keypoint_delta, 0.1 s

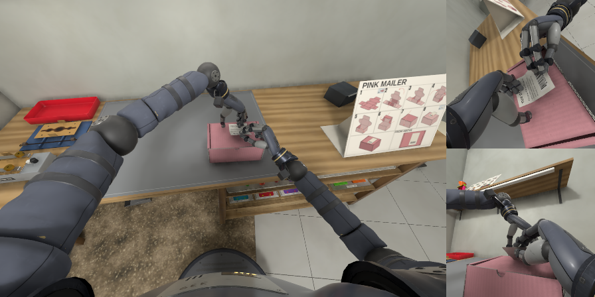R 75 443 420, -88 24 42, 4 -82 57, 0, tips 14 39 124, 23 52 125, 6 52 125, -10 43 56, -22 42 51. L 35 464 492, -13 99 -1, -98 -13 -18, 50, tips 15 -14 124, 21 -79 125, 4 -79 125, -12 -80 121, -28 -82 109. Base. Head -3 52. Camera 577, 0 78 62, 100 0 0

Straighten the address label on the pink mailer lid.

R500498502500504498500497503t500496500i500504500m500503500r500500500l500500500 L499504501495498497503500499t500501500i500499500m499499501l500500500 B500500500
